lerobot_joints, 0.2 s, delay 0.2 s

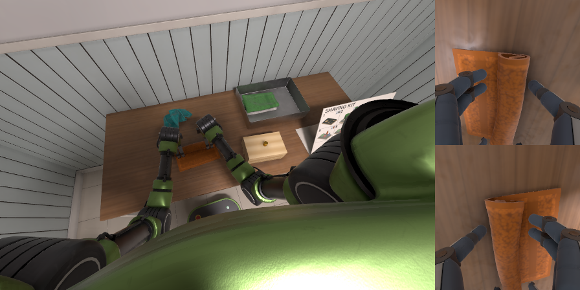R joints -18 5 94 -9 -69 -162, 507 -89 44, -17 0 -99, -99 -2 17, 63, tips 0 -41 146, 12 40 147, -12 40 147. L joints -20 5 94 -11 -70 -157, 503 77 43, -17 0 -99, 99 2 -17, 62, tips 0 40 146, 12 -39 147, -12 -39 147. Torso joints 741. Base. Camera 92 -19 875, 41 -13 -90, -31 -95 0
{"right_j1.pos": -18.4, "right_j2.pos": 4.9, "right_j3.pos": 93.7, "right_j4.pos": -9.2, "right_j5.pos": -69.5, "right_j6.pos": -161.7, "right_grip.pos": 50, "right_thumb_x.pos": 0.0, "right_thumb_y.pos": -40.6, "right_thumb_z.pos": 145.6, "right_index_x.pos": 11.5, "right_index_y.pos": 39.8, "right_index_z.pos": 146.8, "right_middle_x.pos": -11.5, "right_middle_y.pos": 39.5, "right_middle_z.pos": 146.8, "left_j1.pos": -20.4, "left_j2.pos": 4.9, "left_j3.pos": 93.6, "left_j4.pos": -11.4, "left_j5.pos": -70.2, "left_j6.pos": -157.2, "left_grip.pos": 49, "left_thumb_x.pos": 0.0, "left_thumb_y.pos": 40.3, "left_thumb_z.pos": 145.8, "left_index_x.pos": 11.5, "left_index_y.pos": -39.1, "left_index_z.pos": 146.6, "left_middle_x.pos": -11.5, "left_middle_y.pos": -39.2, "left_middle_z.pos": 146.7, "t1.pos": 741.0, "forward.pos": 0.0, "left.pos": 0.0, "turn_left.pos": 0.0}

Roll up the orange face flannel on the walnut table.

{"right_j1.pos": -18.0, "right_j2.pos": 6.2, "right_j3.pos": 92.1, "right_j4.pos": -8.4, "right_j5.pos": -71.0, "right_j6.pos": -162.2, "right_grip.pos": 51, "right_thumb_x.pos": 0.0, "right_thumb_y.pos": -41.1, "right_thumb_z.pos": 145.6, "right_index_x.pos": 11.5, "right_index_y.pos": 39.7, "right_index_z.pos": 146.8, "right_middle_x.pos": -11.5, "right_middle_y.pos": 39.7, "right_middle_z.pos": 146.8, "left_j1.pos": -19.9, "left_j2.pos": 6.1, "left_j3.pos": 92.1, "left_j4.pos": -10.4, "left_j5.pos": -71.3, "left_j6.pos": -158.0, "left_grip.pos": 50, "left_thumb_x.pos": 0.0, "left_thumb_y.pos": 40.6, "left_thumb_z.pos": 145.8, "left_index_x.pos": 11.5, "left_index_y.pos": -39.8, "left_index_z.pos": 146.7, "left_middle_x.pos": -11.5, "left_middle_y.pos": -39.8, "left_middle_z.pos": 146.7, "t1.pos": 741.0, "forward.pos": -0.1, "left.pos": 0.1, "turn_left.pos": 0.0}
